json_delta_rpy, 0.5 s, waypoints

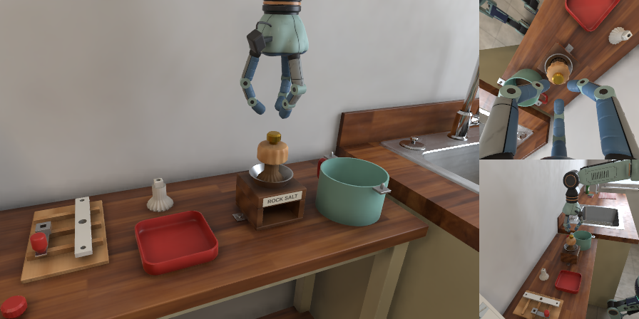R 463 -51 217, -1 -1 -100, 100 6 -1, 33, tips 0 -25 146, 20 12 146, -21 12 146. Base. Camera -8 287 381, 79 -45 -42, -49 -87 3

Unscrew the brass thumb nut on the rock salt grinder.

{"arm": {"position": {"x": -1.4, "y": -1.0, "z": -16.1}, "rotation": {"roll": 0.0, "pitch": -0.1, "yaw": -8.9}, "grip": 0.27, "thumb": {"thumb_x": 0.0, "thumb_y": -1.2, "thumb_z": 0.3}, "index": {"index_x": 2.9, "index_y": 1.6, "index_z": 0.7}, "middle": {"middle_x": -2.9, "middle_y": 1.6, "middle_z": 0.7}}}
